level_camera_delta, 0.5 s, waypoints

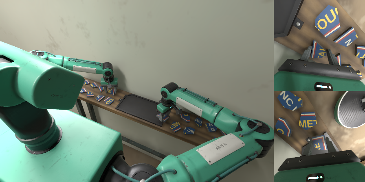R 165 724 563, -1 100 0, -78 0 -62, 44. L -185 763 824, -1 100 8, -100 -1 -2, 56. Base. Camera 780, 0 68 74, 100 0 0

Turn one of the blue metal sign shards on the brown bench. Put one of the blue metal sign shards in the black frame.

R470509514500456501494 L500483499501507500500 B500500500
